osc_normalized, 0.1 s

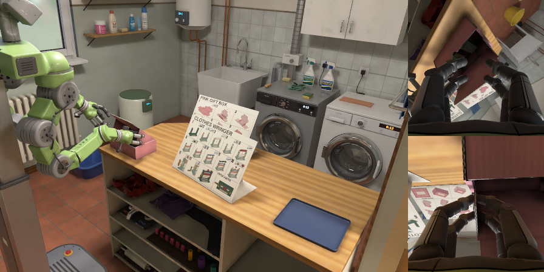R 527 -126 965, 92 0 -40, 0 100 2, 0, tips 18 -7 144, 18 5 144, -18 6 144, -18 -6 144. L 428 39 1050, 71 -3 -70, 53 67 52, 32, tips 18 24 146, 18 -24 146, -18 -24 146, -18 24 146. Base. Camera -492 -1377 1739, 71 56 -43, 64 -77 4

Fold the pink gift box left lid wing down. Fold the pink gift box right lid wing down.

[0.000, 0.000, 0.000, 0.000, 0.000, 0.000, 1.00, -0.001, -0.036, 0.030, 0.000, 0.043, 0.049, 0.000, 0.043, 0.049, 0.000, -0.042, 0.049, -0.005, -0.039, 0.042, 0.150, 0.067, -0.131, 0.49, 0.000, 0.000, 0.000, 0.000, 0.000, 0.000, 0.000, 0.000, 0.000, 0.000, 0.000, 0.000, 0.000, 0.000, 0.000]
